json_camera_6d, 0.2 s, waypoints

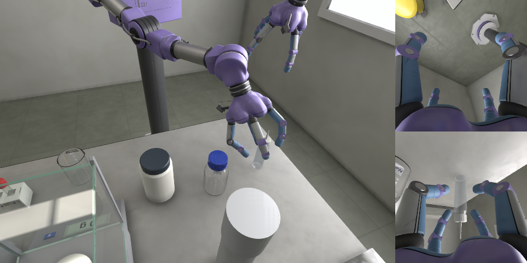R 198 48 671, 39 88 27, 92 -35 -19, 82, tips 0 -50 179, 51 0 179, 0 51 179, -51 0 179. L 290 -324 844, -15 52 84, -91 25 -32, 195, tips 0 110 179, 110 0 179, 0 -110 179, -110 0 179. Camera 1475, 2 -73 -68
{"right": {"position": [0.198, 0.048, 0.671], "rotation": [0.069, -0.324, 0.944, 0.918, -0.350, -0.187], "gripper": 0.082, "thumb": [0.000, -0.050, 0.179], "index": [0.051, 0.000, 0.179], "middle": [0.000, 0.051, 0.179], "ring": [-0.051, 0.000, 0.179]}, "left": {"position": [0.290, -0.324, 0.844], "rotation": [0.379, 0.815, -0.439, -0.914, 0.255, -0.316], "gripper": 0.195, "thumb": [0.000, 0.110, 0.179], "index": [0.110, 0.000, 0.179], "middle": [0.000, -0.110, 0.179], "ring": [-0.110, 0.000, 0.179]}}

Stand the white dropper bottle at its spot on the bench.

{"right": {"position": [0.198, 0.048, 0.671], "rotation": [0.068, -0.323, 0.944, 0.918, -0.350, -0.186], "gripper": 0.063, "thumb": [0.000, -0.040, 0.179], "index": [0.039, 0.000, 0.179], "middle": [0.000, 0.039, 0.179], "ring": [-0.040, 0.000, 0.179]}, "left": {"position": [0.291, -0.324, 0.844], "rotation": [0.379, 0.815, -0.438, -0.914, 0.255, -0.316], "gripper": 0.195, "thumb": [0.000, 0.110, 0.179], "index": [0.110, 0.000, 0.179], "middle": [0.000, -0.110, 0.179], "ring": [-0.110, 0.000, 0.179]}}
